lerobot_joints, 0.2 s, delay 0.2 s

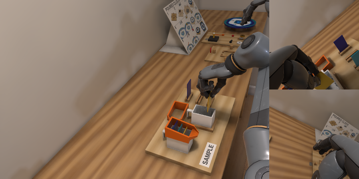R joints 75 58 -37 106 -114 100 -126, 530 -86 1090, 0 0 -100, 100 0 0, 96, tips 17 -13 122, 29 106 124, 6 107 125, -18 107 121. L joints 21 66 -21 143 36 -100 74, 488 243 958, 6 2 -100, -94 -33 -6, 0, tips 17 -40 123, 24 -55 124, 6 -53 125, -14 -43 56. Torso joints 572. Camera 102 802 1436, 69 -46 -56, -61 -79 -11
{"right_j1.pos": 74.8, "right_j2.pos": 58.0, "right_j3.pos": -36.9, "right_j4.pos": 106.5, "right_j5.pos": -114.2, "right_j6.pos": 99.8, "right_j7.pos": -125.7, "right_grip.pos": 100, "right_thumb_x.pos": 16.8, "right_thumb_y.pos": -12.7, "right_thumb_z.pos": 121.9, "right_index_x.pos": 29.1, "right_index_y.pos": 105.9, "right_index_z.pos": 123.5, "right_middle_x.pos": 5.6, "right_middle_y.pos": 107.0, "right_middle_z.pos": 124.6, "right_ring_x.pos": -18.0, "right_ring_y.pos": 106.8, "right_ring_z.pos": 121.1, "left_j1.pos": 20.7, "left_j2.pos": 66.2, "left_j3.pos": -20.6, "left_j4.pos": 143.1, "left_j5.pos": 36.1, "left_j6.pos": -99.6, "left_j7.pos": 74.5, "left_grip.pos": 0, "left_thumb_x.pos": 17.0, "left_thumb_y.pos": -39.7, "left_thumb_z.pos": 123.2, "left_index_x.pos": 24.2, "left_index_y.pos": -54.7, "left_index_z.pos": 124.1, "left_middle_x.pos": 5.6, "left_middle_y.pos": -52.8, "left_middle_z.pos": 124.6, "left_ring_x.pos": -13.6, "left_ring_y.pos": -43.1, "left_ring_z.pos": 56.1, "t1.pos": 572.0}

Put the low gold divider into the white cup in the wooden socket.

{"right_j1.pos": 74.8, "right_j2.pos": 58.0, "right_j3.pos": -36.9, "right_j4.pos": 106.5, "right_j5.pos": -114.2, "right_j6.pos": 99.8, "right_j7.pos": -125.8, "right_grip.pos": 100, "right_thumb_x.pos": 16.8, "right_thumb_y.pos": -12.7, "right_thumb_z.pos": 121.9, "right_index_x.pos": 29.1, "right_index_y.pos": 105.9, "right_index_z.pos": 123.5, "right_middle_x.pos": 5.6, "right_middle_y.pos": 107.0, "right_middle_z.pos": 124.6, "right_ring_x.pos": -18.0, "right_ring_y.pos": 106.8, "right_ring_z.pos": 121.1, "left_j1.pos": 19.6, "left_j2.pos": 67.1, "left_j3.pos": -22.3, "left_j4.pos": 143.1, "left_j5.pos": 34.1, "left_j6.pos": -97.3, "left_j7.pos": 72.4, "left_grip.pos": 0, "left_thumb_x.pos": 18.7, "left_thumb_y.pos": -51.8, "left_thumb_z.pos": 118.9, "left_index_x.pos": 23.2, "left_index_y.pos": -48.6, "left_index_z.pos": 121.9, "left_middle_x.pos": 5.6, "left_middle_y.pos": -47.2, "left_middle_z.pos": 121.7, "left_ring_x.pos": -13.4, "left_ring_y.pos": -43.2, "left_ring_z.pos": 56.1, "t1.pos": 572.0}
